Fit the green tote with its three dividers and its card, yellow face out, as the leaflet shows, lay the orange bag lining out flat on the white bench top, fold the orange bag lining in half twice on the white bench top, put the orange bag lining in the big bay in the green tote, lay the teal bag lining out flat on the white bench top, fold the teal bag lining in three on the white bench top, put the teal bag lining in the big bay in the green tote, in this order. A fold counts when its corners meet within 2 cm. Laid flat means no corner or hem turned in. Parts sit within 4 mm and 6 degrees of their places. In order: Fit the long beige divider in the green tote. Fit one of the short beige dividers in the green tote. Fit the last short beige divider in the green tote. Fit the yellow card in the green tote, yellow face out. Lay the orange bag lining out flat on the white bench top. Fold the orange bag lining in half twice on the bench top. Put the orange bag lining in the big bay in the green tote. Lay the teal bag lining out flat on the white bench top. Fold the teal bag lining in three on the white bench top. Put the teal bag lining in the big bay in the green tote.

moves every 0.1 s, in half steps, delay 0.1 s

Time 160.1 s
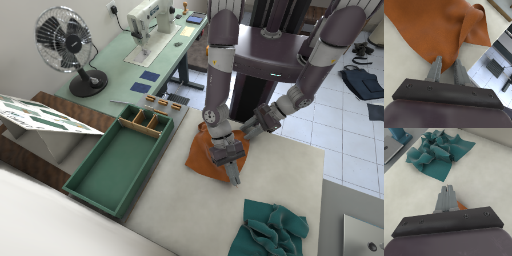C557 R527652296526568432407500463002e519559378 L544661347434574485475498597032e592552370

hold
L500498500500500497500
L499488498497500497497
L493486495497506500500
L489488493499512498500
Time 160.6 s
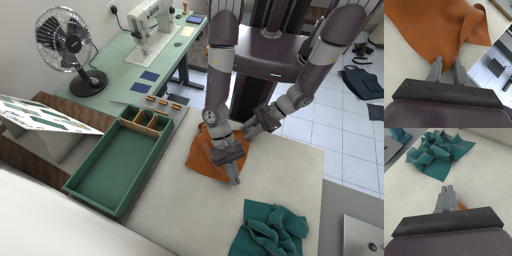C557 R527652295526568432407500463002e519559378 L544660346435574484476500597029e592550371

L488494489500514500500
L488496489500514500500
L494496492
hold
hold
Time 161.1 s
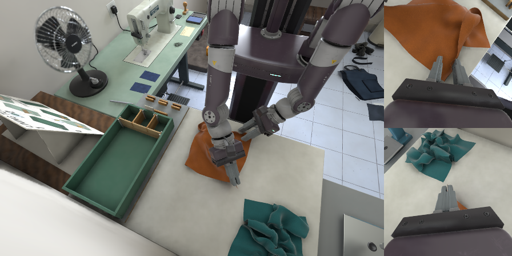C557 R527652295526568432407500464002e519559378 L541659343434575490485500599029e591550368

hold
hold
R504502507e497502497 L500484497e510494512
R506506513e502498496 L500470494500500500492
R507508518 L501474489500504500500
